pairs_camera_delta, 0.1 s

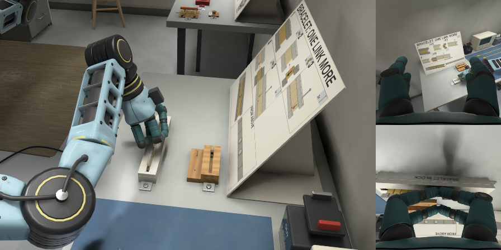R -61 33 784, 39 74 55, 2 -60 80, 0, tips 19 -6 109, 19 7 108, -19 7 108, -19 -7 108. L -175 -399 748, 88 47 -9, -42 65 -64, 112, tips 19 66 131, 19 -66 131, -19 -66 131, -19 66 131. Base. Camera 527, 3 -80 -60

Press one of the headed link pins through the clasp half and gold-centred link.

R: position x=+0 y=+0 z=+0 grip=+12 thumb thumb_x=+0 thumb_y=-9 thumb_z=+0 index index_x=+0 index_y=+8 index_z=+1 middle middle_x=+0 middle_y=+9 middle_z=+1 ring ring_x=+0 ring_y=-9 ring_z=+1 | L: position x=+0 y=+0 z=+0 rotation rx=+0.1 ry=+0.0 rz=+0.0 | base forward=+0 left=+0 turn_left=+0.0
